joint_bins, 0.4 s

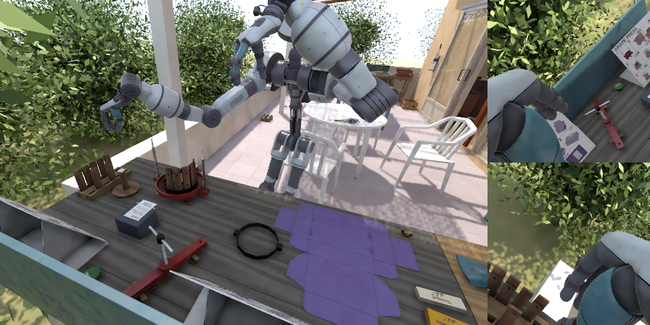R joints 69 11 6 66 -30 -94 41, 897 -495 317, 3 -6 -100, 45 -89 7, 22, tips 21 36 153, 30 80 154, 6 79 154. L joints 101 42 -48 103 65 -108 47, 693 202 633, 0 0 -100, -100 0 0, 119, tips 21 14 152, 30 -130 154, 6 -130 154. Torso joints 541. Base. Camera 1272 682 743, -66 -56 -49, -66 75 4

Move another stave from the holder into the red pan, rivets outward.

155 140 130 58 124 166 148 48 128 128 128 128 128 128 128 128 128 128 128 128 128 128 128 128 255 128 128 128 128 128 128 128 128 128 128 128 128 128
